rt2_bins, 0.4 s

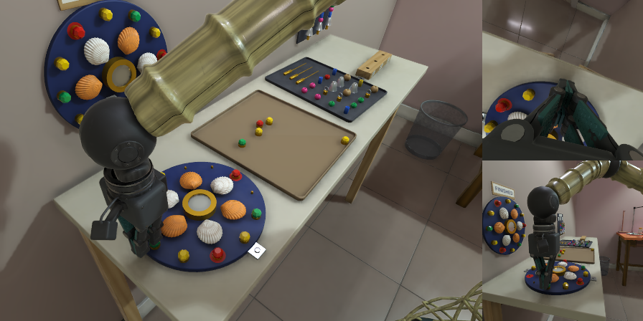R 858 187 47, 0 1 -100, 97 -25 0, 0. Base. Camera 631 418 523, 21 -70 -69, -93 -35 6

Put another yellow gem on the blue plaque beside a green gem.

0 128 123 134 128 128 128 255 128 128 128
